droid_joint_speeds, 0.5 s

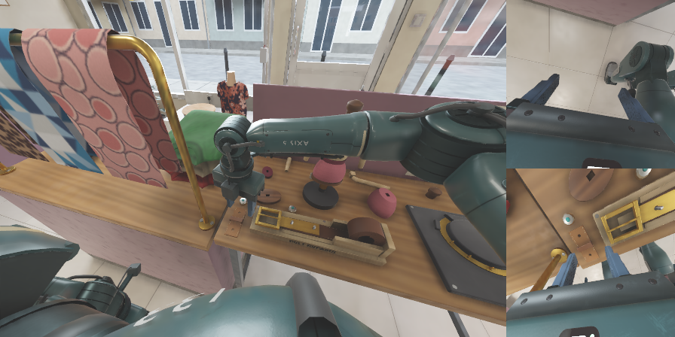R joints 99 -7 -98 86 -80 82 -76, 366 123 856, 0 -1 -100, -23 -97 1, 52. L joints 70 89 -148 134 18 -46 78, 105 340 607, -1 0 -100, -1 -100 0, 110. Torso joints 284. Base. Camera 111 22 1221, 73 19 -65, 26 -97 0

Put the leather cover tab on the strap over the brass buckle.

[-0.06, -0.09, -0.02, -0.09, -0.04, -0.01, -0.32, 0.53, 0.00, 0.00, 0.00, 0.00, 0.00, 0.00, 0.00, 0.00, 0.000, 0.000, 0.000, 0.000]
